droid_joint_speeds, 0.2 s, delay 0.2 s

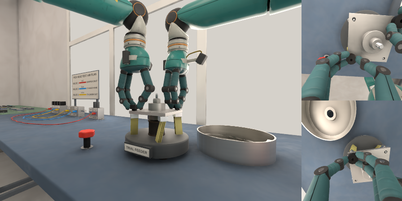R joints 126 37 -80 64 104 -94 -92, 588 -28 127, 0 0 -100, -84 54 0, 14, tips 0 -16 145, 12 17 146, -12 15 146. L joints 133 52 -95 85 -67 84 -59, 549 89 127, 0 0 -100, -45 -89 0, 14, tips 0 17 144, 12 -13 145, -12 -15 146. Torso joints 396. Base. Camera 188 9 143, 99 10 -2, 10 -99 0

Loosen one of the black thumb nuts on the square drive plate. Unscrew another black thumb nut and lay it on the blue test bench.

[-0.07, -0.03, 0.13, -0.02, -0.11, -0.08, -2.17, 1.00, 0.000, -0.107, 0.062, 0.000, 0.090, 0.047, 0.000, 0.077, 0.038, -0.01, 0.00, 0.00, 0.00, 0.00, 0.00, 0.00, 1.00, 0.000, 0.000, 0.000, 0.000, 0.000, 0.000, 0.000, 0.000, 0.000, 0.001, 0.000, 0.000, 0.00]
